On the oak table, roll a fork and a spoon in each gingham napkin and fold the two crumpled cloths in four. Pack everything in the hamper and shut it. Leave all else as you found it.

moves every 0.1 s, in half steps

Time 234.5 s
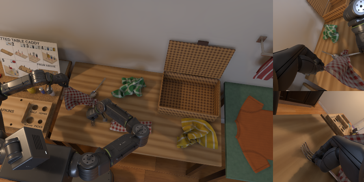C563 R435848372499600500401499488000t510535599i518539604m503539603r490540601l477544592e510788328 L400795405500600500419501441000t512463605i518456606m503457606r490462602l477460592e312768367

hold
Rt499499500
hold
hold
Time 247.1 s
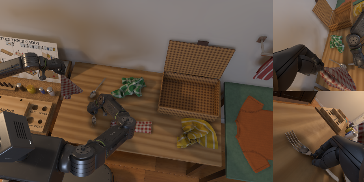C563 R435849383499600500400499493004t512529605i518545606m503546606r489546602l476545592e492770332 L405757404500600501419501441000t512463605i518456606m503457606r490462602l477460592e315729369

Rt500504499i499496499m501499500r500493500l500495500
Rt501512496i499492497m501498498
Rt502521492i499488495m501498497r501497499
Rt503523490i499487494m500496497r501497499
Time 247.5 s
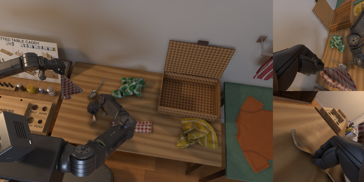C563 R435850383499600500400499493000t513535603i517541605m504543604r489541602l476541592e492770332 L405757404500600500419500441000t512463605i518456606m503457606r490462602l477460592e315729369

Rt502520491i499489495r501496498
Rt503514494r500498499l501498499
Rt503512495r500498499
Ri498489495
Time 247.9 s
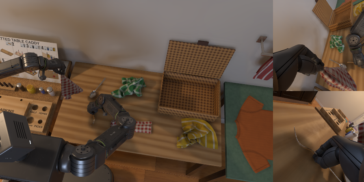C563 R435850383499600500400499493000t512538602i518541605m503543603r490538601l477540592e492770332 L405757404500600501419501441000t512463605i518456606m503457606r490462602l477460592e315729369

Rt503513494
hold
hold
Rl500501500
